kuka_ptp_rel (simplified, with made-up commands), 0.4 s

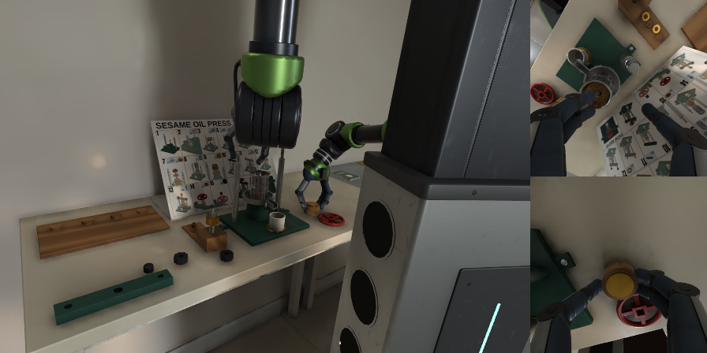R joints -17 12 64 41 -76 84, 482 -24 854, 0 0 -100, 22 -97 0, 42, tips 0 -29 145, 12 30 146, -12 30 146. L joints -13 -5 111 -39 -93 -108, 453 204 1015, 4 -1 -100, 42 91 0, 64, tips 0 41 145, 12 -40 147, -12 -40 147. Torso joints 816. Base. Camera -403 313 1242, 93 -18 -31, -17 -98 8

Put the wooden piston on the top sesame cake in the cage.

R: PTP_REL {A1 -0.33, A2 -1.34, A3 5.06, A4 -0.48, A5 -2.31, A6 3.14}
R: GRIP(26.7)
R: SET_index({index_x 0.0, index_y -1.2, index_z 0.7})
L: PTP_REL {A1 12.11, A2 -2.04, A3 -1.76, A4 -2.53, A5 -1.59, A6 18.24}
L: GRIP(64.5)
